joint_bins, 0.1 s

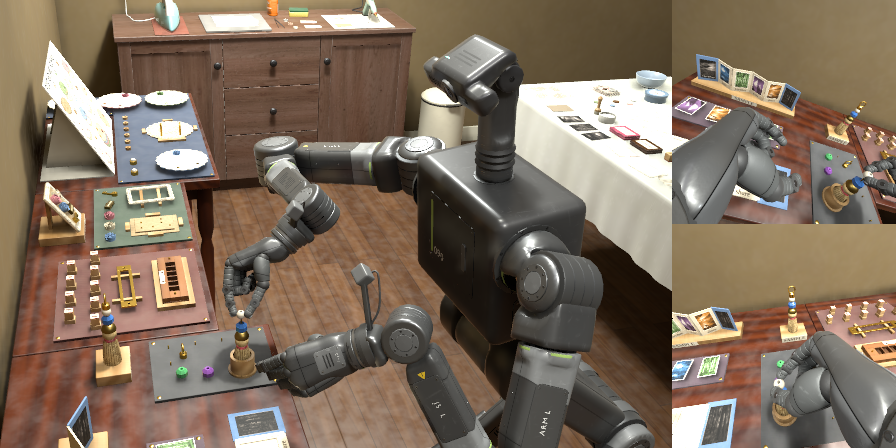R joints 80 48 -78 138 -148 86 -49, 451 -86 936, 31 56 -77, 87 -49 0, 4, tips 16 32 124, 16 58 126, 6 44 66, -10 41 59, -22 40 53. L joints 25 25 -17 142 27 -84 84, 436 84 954, 28 -77 -57, -94 -35 0, 27, tips 15 -18 124, 15 -75 125, 6 -44 75, -10 -40 66, -21 -39 59. Torso joints 223. Base. Camera 713 970 1708, -33 -81 -48, -93 36 4

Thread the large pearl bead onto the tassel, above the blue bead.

129 129 124 128 126 126 130 0 128 128 128 128 128 128 128 128 128 128 128 128 128 128 128 128 128 128 128 128 128 128 70 128 128 128 128 128 128 128 128 128 128 128 128 128 128 128 128 128 128 128
